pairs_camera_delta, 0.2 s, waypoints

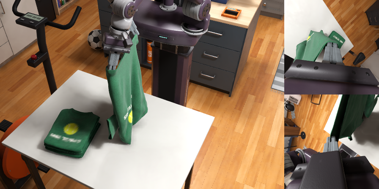R -27 -259 1307, 49 84 23, -87 47 13, 2. L -112 -98 1133, -24 86 45, -94 -9 -32, 3. Base. Camera 1984, -1 -72 -69

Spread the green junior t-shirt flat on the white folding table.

R: position x=+0 y=-1 z=+9 rotation rx=+2.8 ry=+0.5 rz=+1.5 grip=-2 | L: position x=-2 y=+3 z=+10 rotation rx=+0.7 ry=+6.9 rz=+2.2 grip=-1
